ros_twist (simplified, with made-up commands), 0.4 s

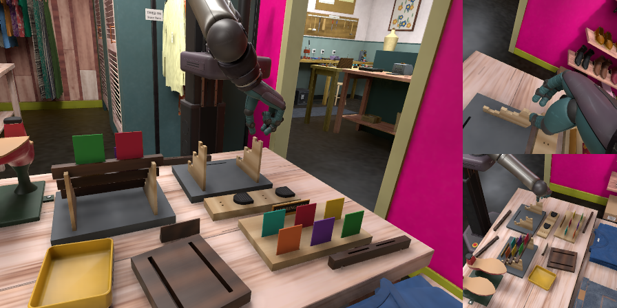R 505 -149 156, -20 7 -98, 17 98 3, 19, tips 15 30 124, 24 63 126, 6 64 125, -10 40 66, -22 39 60. Base. Camera 1051 -581 355, -78 51 -36, 52 85 6

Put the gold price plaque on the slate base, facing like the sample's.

twist: {linear: {x: 0.086, y: -0.014, z: -0.003}, angular: {x: -0.08, y: -0.22, z: -0.82}}
gripper: {position: 0.013}
thumb: {thumb_x: 0.000, thumb_y: -0.002, thumb_z: 0.002}
index: {index_x: 0.000, index_y: 0.003, index_z: 0.001}
middle: {middle_x: 0.000, middle_y: -0.002, middle_z: 0.003}
ring: {ring_x: 0.000, ring_y: 0.000, ring_z: 0.003}
little: {little_x: 0.001, little_y: 0.000, little_z: 0.000}
cmd_vel: {linear: {x: 0.000, y: 0.000}, angular: {z: 0.000}}
